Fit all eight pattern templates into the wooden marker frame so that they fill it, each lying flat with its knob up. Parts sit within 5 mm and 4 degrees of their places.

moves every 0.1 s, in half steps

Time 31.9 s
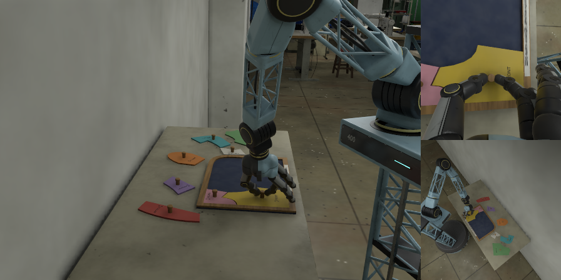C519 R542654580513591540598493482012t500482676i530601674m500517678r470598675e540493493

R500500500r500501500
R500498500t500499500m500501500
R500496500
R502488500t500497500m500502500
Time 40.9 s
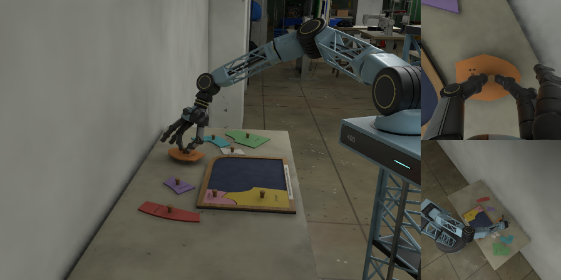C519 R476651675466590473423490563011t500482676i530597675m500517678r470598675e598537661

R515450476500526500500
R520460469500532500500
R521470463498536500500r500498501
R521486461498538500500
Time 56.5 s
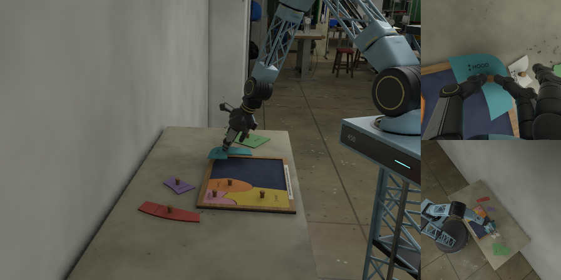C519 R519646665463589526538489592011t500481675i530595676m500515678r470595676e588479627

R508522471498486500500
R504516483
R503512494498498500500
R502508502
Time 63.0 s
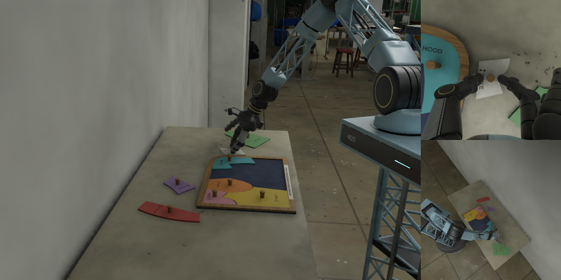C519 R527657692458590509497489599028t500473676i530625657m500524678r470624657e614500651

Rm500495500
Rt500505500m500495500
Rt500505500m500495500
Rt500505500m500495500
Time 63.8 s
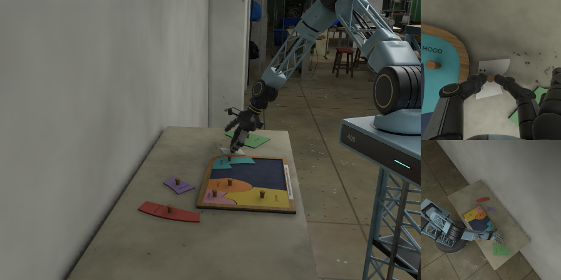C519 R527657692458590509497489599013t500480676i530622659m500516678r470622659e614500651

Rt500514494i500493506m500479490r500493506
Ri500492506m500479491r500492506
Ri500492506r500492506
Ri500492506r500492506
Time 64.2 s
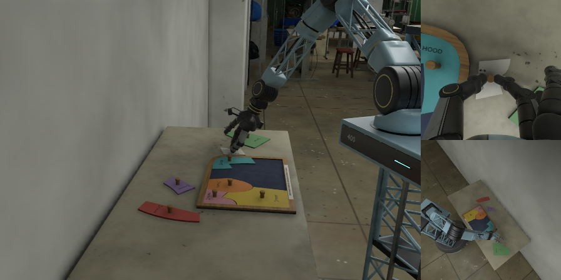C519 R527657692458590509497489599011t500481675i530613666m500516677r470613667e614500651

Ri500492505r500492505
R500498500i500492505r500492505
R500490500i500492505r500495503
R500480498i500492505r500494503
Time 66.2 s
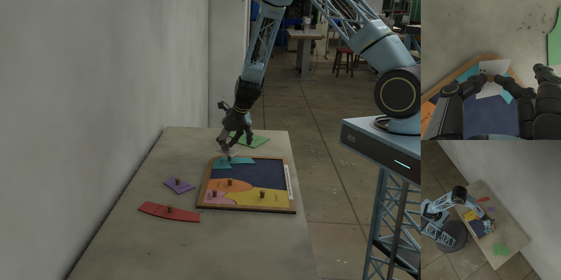C519 R518642660480590538575489565011t500481675i530597676m500515677r470595676e566474604

R489502459502530498500e431504416
R489502463500528498500e435508416
R490502467500526498500e435510414
R490500469502524498500e444510422
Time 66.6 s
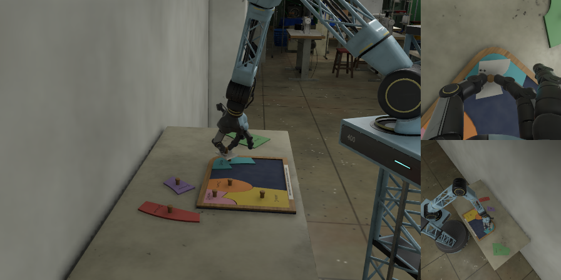C519 R517642653487591540586490551011t500481675i530597676m500515677r470595676e554474588

R490500471502522498500e460510441
R492502473500520498500e480506470
R495502474500520498500
R494502469500526498500
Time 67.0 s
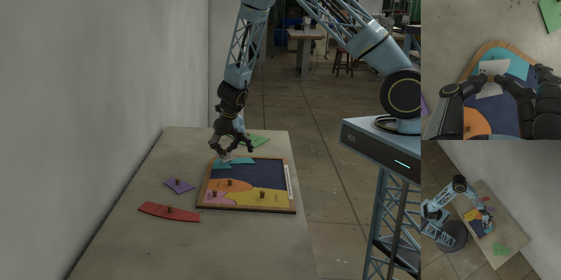C519 R515642647495590542593489535011t500481675i530597676m500515677r470595676e549475580

R489500459500532498500
R484504452500536498500
R484512452500538500500
R486522455500534500500
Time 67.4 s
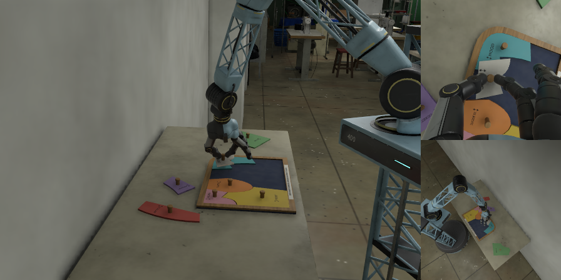C519 R512644637506590542599489509011t500481675i530597676m500515677r470595676e548476581

R487526461500530498500
R490526471500522498500
R495522480500516500500
R496516488500508500500
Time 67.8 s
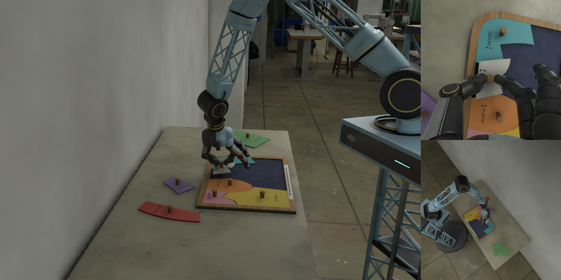C519 R510649632513590541599488494011t500481675i530597676m500515677r470595676e543481580

R499512496
R500508500
hold
R500500500
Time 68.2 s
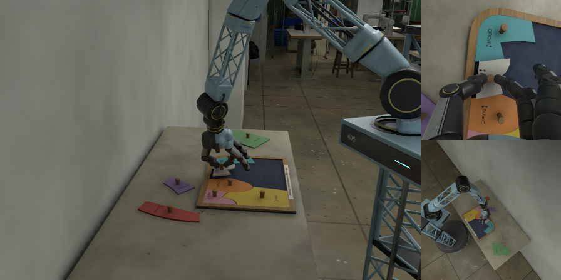C519 R510650631513590541599488494011t500481675i530597676m500515677r470595676e542483580

hold
hold
hold
R494500499502502502500
R486502498
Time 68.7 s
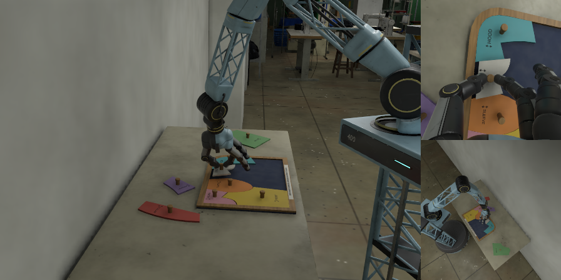C519 R510651632513590541599488494011t500481675i530597676m500515677r470595676e542483580

R488506498502500500500
R496508499502500498500
R502512500
R500512500
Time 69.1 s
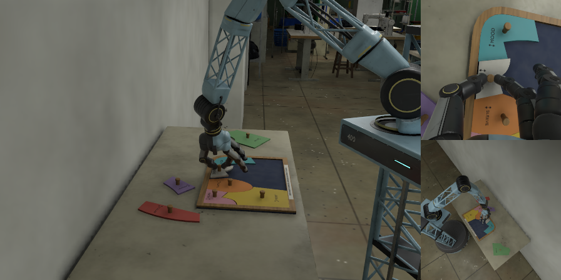C519 R508652631514590542599488493011t500481675i530597676m500515677r470595676e540485579

R500508500
R500504500
R498502500t500514494i500499500m500481492r500499500
R494502501
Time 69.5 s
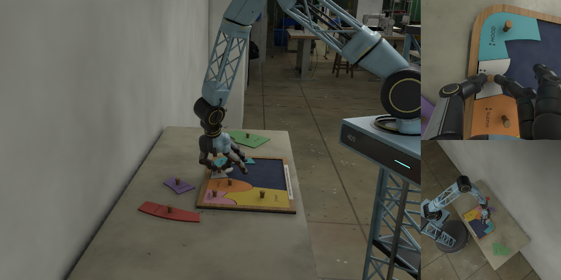C519 R508654631514590542599488493011t500481675i530596676m500515677r470595676e539486579

R494500499
R496500499
R496500499500500502500
R498502500501500504500
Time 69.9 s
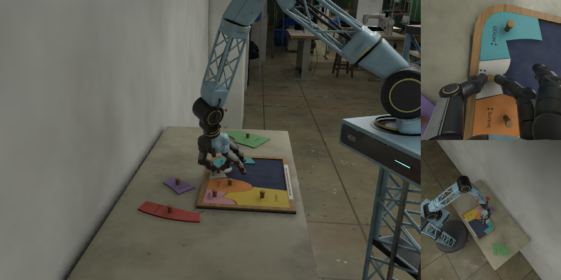C519 R507654631514590542599488493011t500481675i530595676m500516677r470594676e539486579

R500502500
R500504500
R500502500498500502500
hold
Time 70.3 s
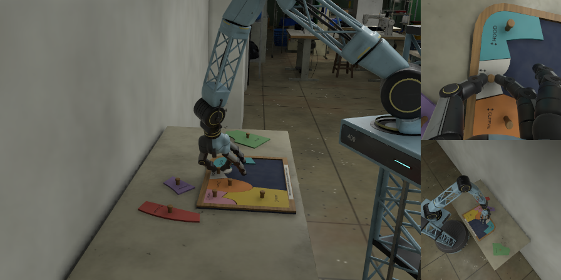C519 R507654631512590542599490493011t500482675i530595676m500516678r470594676e538486579

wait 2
Rt500506498m500489496
Rt500499500m500499500
Rm500501500
R500500500t500499500
R500498500t500499500
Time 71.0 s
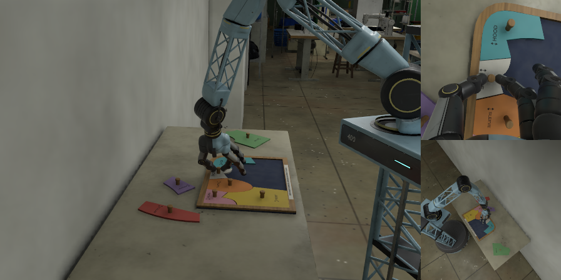C519 R507654631512590542599490493015t500480675i530595676m500519678r470594676e539486579

R500496500t500498500i500502499m500501500r500502499
R500492500t500495500i500504498m500505500r500504498
R500486500t500494500i500515491m500507499r500516491
R500474502i500517490m500506500r500520489
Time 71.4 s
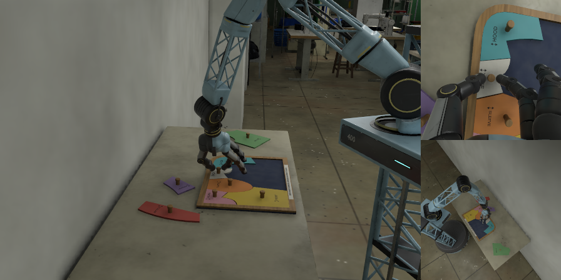C519 R507653631512590542599490493020t500477675i530598675m500521678r470597675e540485579

R502462504i500516490m500503500r500517490
R506458513t500498501i500512491r500512492
R509458527i500511492r500510492
R516466546i500508494r500508494
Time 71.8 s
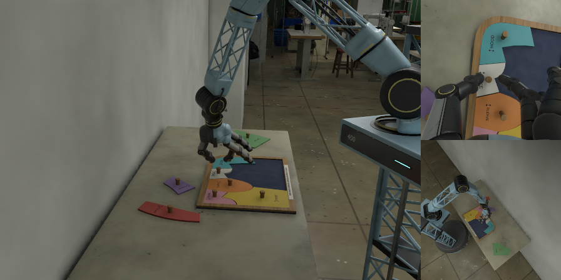C519 R508645634512590542599490493029t500473676i530619661m500525678r470619661e546479581

R522476564i500505496r500505496
R528488581r500502498
R532496595
R535500600i500501499
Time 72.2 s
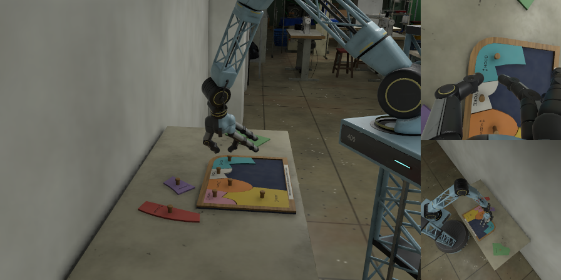C519 R513641647512590542599490493029t500473676i530624658m500525678r470624658e552478590

R537502600r500501499
R535500600
R535500600
R535498600
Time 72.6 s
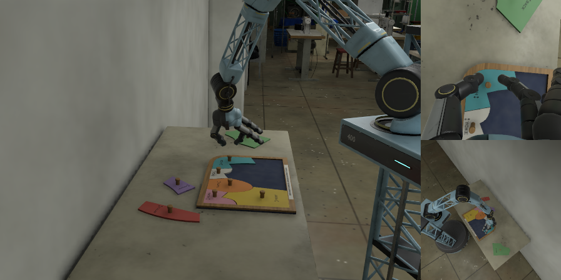C519 R521641671512590541599490493029t500473676i530625657m500525678r470624657e558480603

R535500598e533516554
R535500598e533518556
R537500600500500502500e538520558
R537498602e540520557
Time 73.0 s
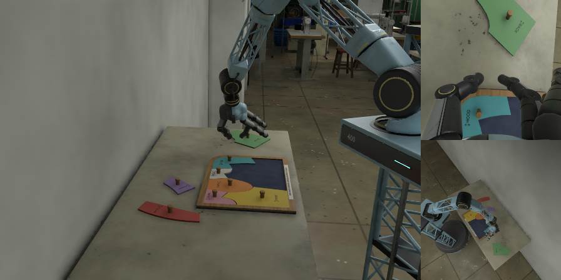C519 R528641690513590541599489493029t500473676i530625657m500525678r470624657e565484616

R537500600e542524557
R533498599500500500500e542526557
R535498600e544530557
R535500600e546532557
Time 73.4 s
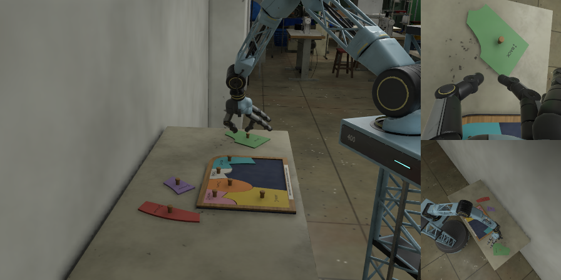C519 R536641713513590541599489493029t500473676i530625657m500525678r470624657e574490628

R537500598500500502500e545534555
R531504587e538534548
R525510573e529534539
R517512552e518528528
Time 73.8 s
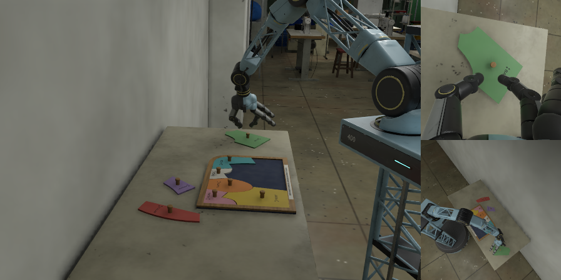C519 R543642732513591540599489493029t500473676i530625657m500525678r470624657e583498639

R512512535
R506510517
R502510504
R500506500
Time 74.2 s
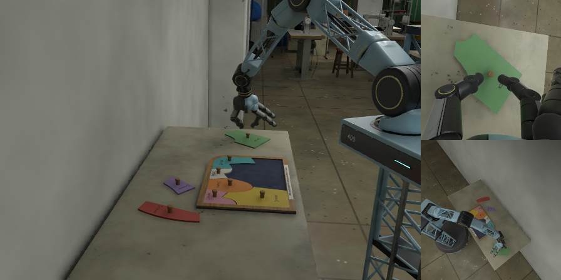C519 R544645737512591540599490493029t500473676i530625657m500525678r470624657e584501642

hold
hold
hold
R502510500
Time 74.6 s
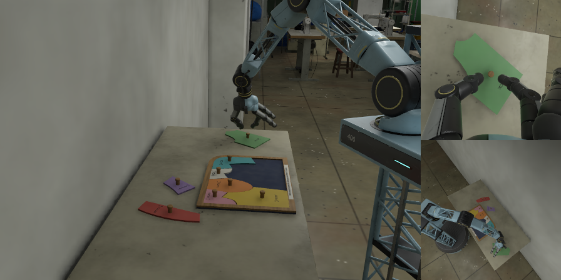C519 R544645737512590541599490493029t500473676i530625657m500525678r470624657e584501642

R504522503
R505532505
R505534507
R505532505
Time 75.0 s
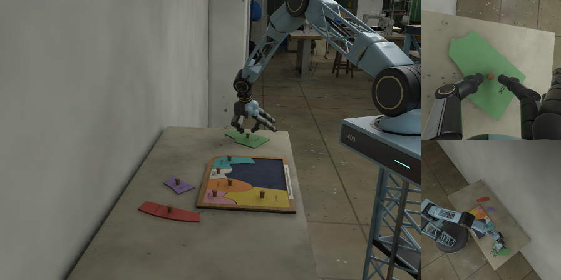C519 R545652738512591541599490493029t500473676i530625657m500525678r470624657e583505644

R505528505
R502520504
R502514502
hold
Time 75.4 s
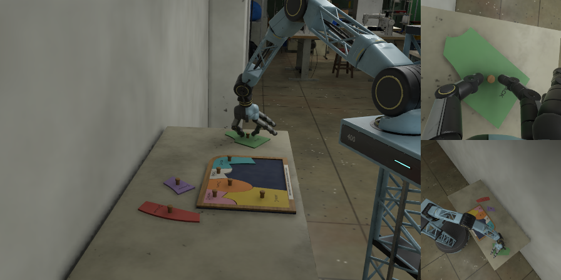C519 R546656739512590541599490493029t500473676i530625657m500525678r470624657e582509645

hold
Rt500502500m500499500
Rt500505500m500496500
Rt500505500
Rt500505500m500496500
Rt500505500m500496500
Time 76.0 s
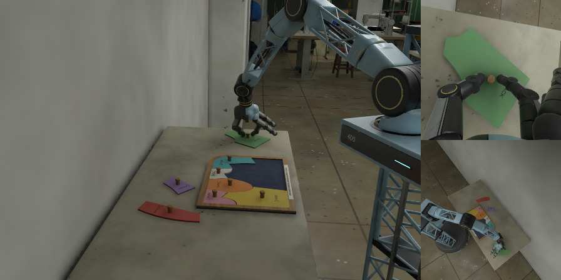C519 R546656739512590541599490493021t500477676i530625657m500522678r470624657e582509645

Rt500505500m500496500
Rt500501500m500496500
Rt500499500m500496500
Rt500505498i500498502m500493498r500498502
Rt500511496i500493506m500486494r500494505
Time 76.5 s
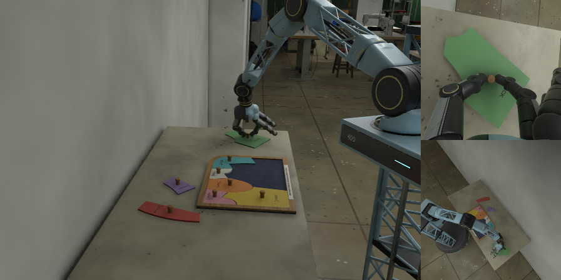C519 R546656739512590541599490493014t500480676i530624658m500517678r470624658e582509645

Rt500516494i500493506m500480491r500493506
Ri500492506r500492506
Rt500515494i500492506m500480491r500492506
Ri500492506r500492506
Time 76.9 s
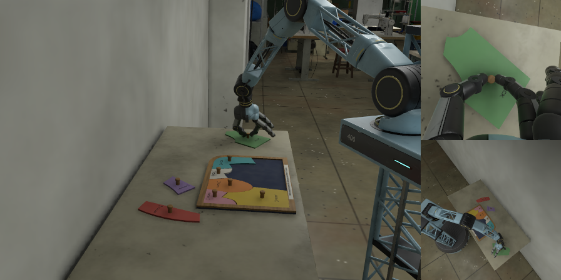C519 R546656739512590541599490493012t500482676i530614666m500517677r470614665e582509645

Ri500492505r500492505
Ri500492505r500492505
Ri500492505r500492505
R500494498i500492505r500492505
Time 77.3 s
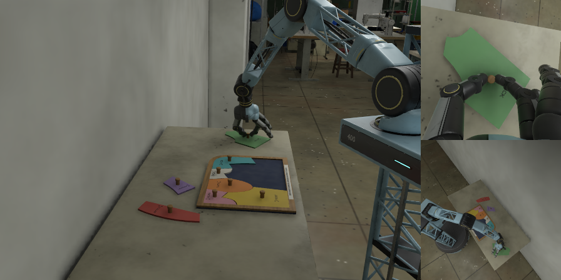C519 R546656739512590541599490493012t500482676i530604672m500517677r470604671e582509645

R500486498i500492504r500492504
R501474492500498500500r500493503
R501462478500496500500
R501456458500494500500i500496501r500497502
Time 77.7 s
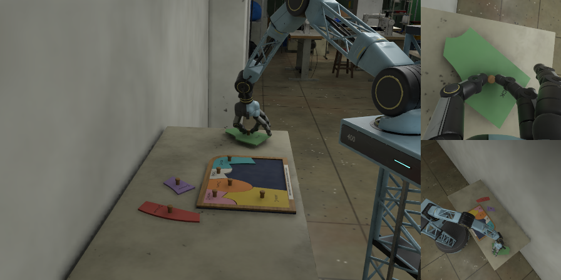C519 R546650736511590541599490495012t500482676i530597675m500517677r470597675e583505644

R498452438500492500500e492434455
R500458417500490500500
R499468399500488500500
R502480389500488500500
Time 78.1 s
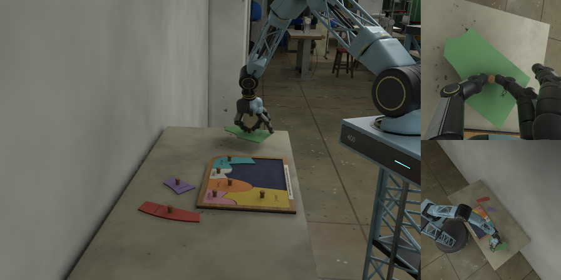C519 R546643721508590542600490502012t500482676i530594676m500517677r470595677e580490632

R502492387500488498500
R500498387500486498500
R500500389500486498500e454462427
R503498395500488498500e468466438
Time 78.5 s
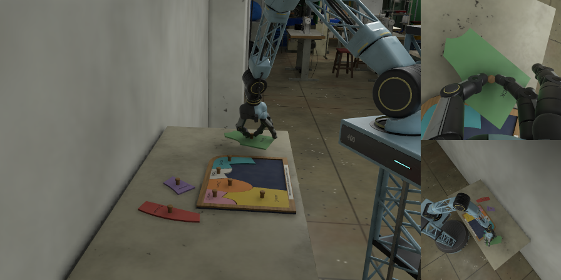C519 R546642695503590543599490513012t500482676i530594676m500517677r470595677e570480616

R502500405500490498500e480472450
R501500415500490500500e484476456
R500502419498490500500e503478473
R503498425500492500500e526478495
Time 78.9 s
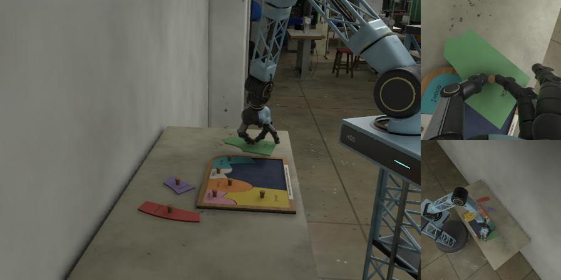C519 R545642677500590544597490520012t500482676i530594676m500517677r470595677e567475606

R503498429500492500500e533480502
R502498417500490500500
R499500399500488500500
R500498389500486500500
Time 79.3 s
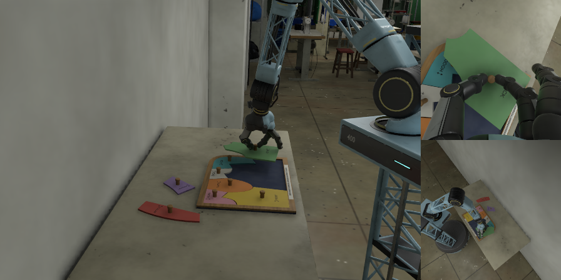C519 R546642661498590544596490526012t500482676i530594676m500517677r470595677e573470606

R500498389498486500500
R500504389498486500500
R500512389500486500500e496502501
R501520399500488500500e487514510
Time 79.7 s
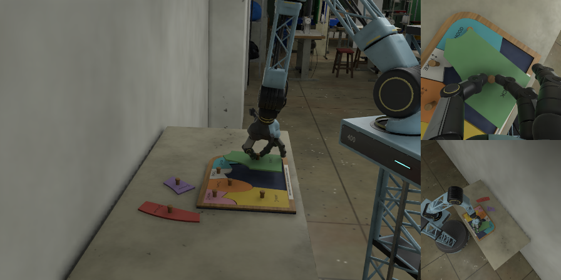C519 R546644635493590544592490537012t500482676i530594676m500517677r470595677e574468603

R501526415500490500500e477522511
R500526434498492500500e477524509
R500522452498494500500e479522509
R501516476498496502500e487516508
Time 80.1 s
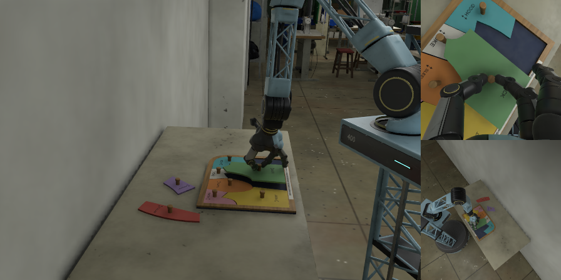C519 R546649622490590543590490541012t500482676i530594676m500517677r470595677e569473605

R501512490e493512509
R502506498e499508506
R500502500e501504504
hold
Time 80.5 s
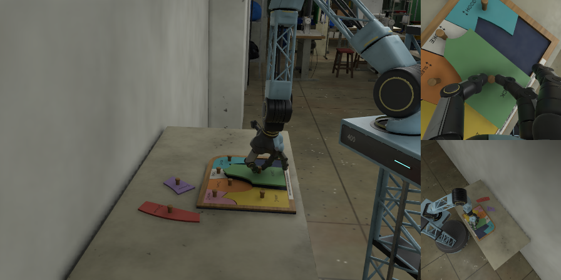C519 R546651622489590543590491542012t500482676i530594676m500517677r470595677e568475607

hold
hold
R504502499502502502500
R506504497504506503500
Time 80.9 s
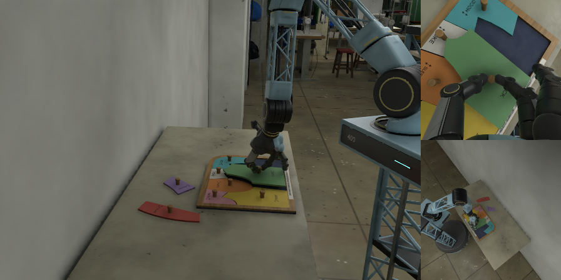C519 R546651622489589544591491541012t500482676i530594676m500517677r470595677e568475607

R506504497504504503500
R502500498504502503500
R502502500504500503500
R500506500502500502500
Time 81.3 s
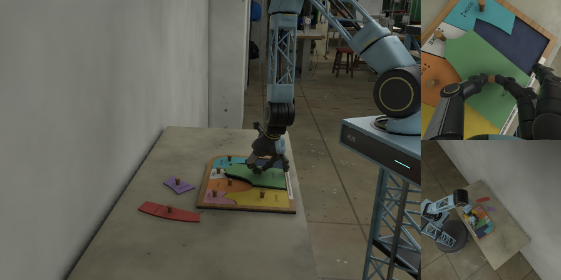C519 R547652622488588546592492539011t500482676i530594676m500517677r470595677e566477609

R500508500
R500506498
R503502496
R503500496
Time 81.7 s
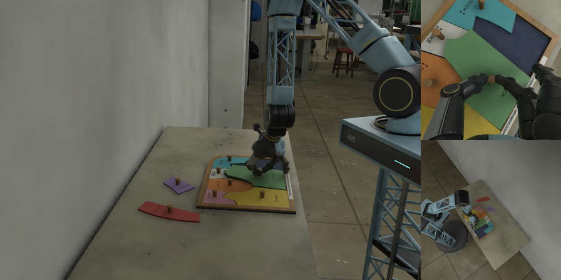C519 R547653621488588546592492539011t500482676i530594676m500517677r470595677e565479610

R503500496
R503502496498500498500
R501506496496500497500
R500508498493500495500
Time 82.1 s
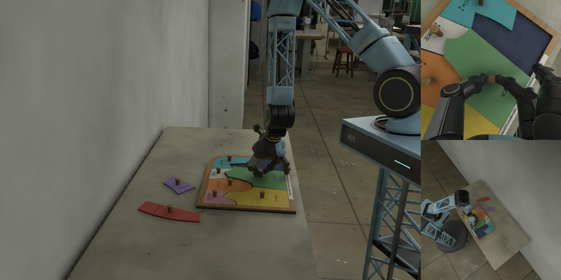C519 R548654621489589545591491540012t500482675i530594676m500517677r470595677e565479610

R498508500493500495500
R498508500496500497500
R500504500498500498500
hold
